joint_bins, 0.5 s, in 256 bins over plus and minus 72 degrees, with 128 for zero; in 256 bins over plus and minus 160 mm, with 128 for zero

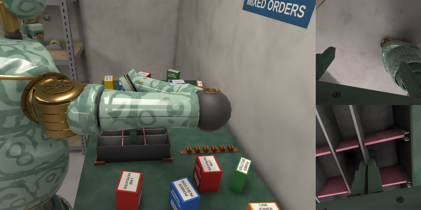R joints 106 51 -103 140 -127 98 100, 353 -184 57, 0 0 -100, -66 -75 0, 2. L joints 32 134 -23 120 152 -85 32, 339 461 232, 0 0 -100, 0 -100 0, 110. Torso joints 229. Base. Camera -82 -654 558, 67 56 -49, 66 -75 5

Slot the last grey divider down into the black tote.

127 128 127 128 127 127 128 44 128 128 128 128 128 128 128 255 128 128 128 128
